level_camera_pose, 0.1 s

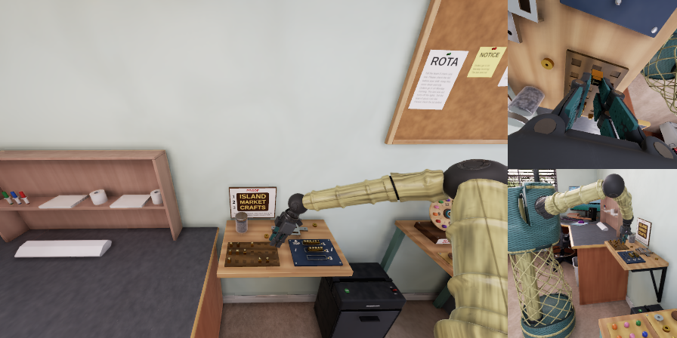R 103 644 593, -37 93 -1, 1 -1 -100, 17. Base. Camera 729, 0 41 91, 100 0 0
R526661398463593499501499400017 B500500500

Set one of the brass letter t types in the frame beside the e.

R538661399463593499501499400009
